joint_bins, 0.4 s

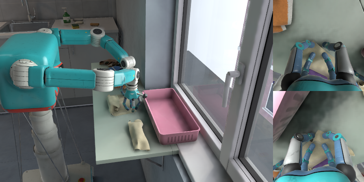R joints 84 26 -88 70 91 -73 -119, 520 -80 13, -1 0 -100, -100 0 1, 31, tips 0 -22 123, 23 0 123, 0 22 123, -22 0 123. L joints 88 27 -94 70 -84 69 59, 523 89 12, -1 0 -100, 100 0 -1, 31, tips 0 23 123, 23 0 123, 0 -22 123, -22 0 123. Torso joints 384. Base. Camera 335 -1285 768, 15 87 -47, 98 -18 -1

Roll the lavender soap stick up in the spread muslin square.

128 126 128 128 128 128 130 33 128 132 128 125 128 128 128 124 128 130 128 128 128 126 128 127 128 128 129 35 128 125 128 126 128 128 128 131 128 130 128 128 128 128 128 128
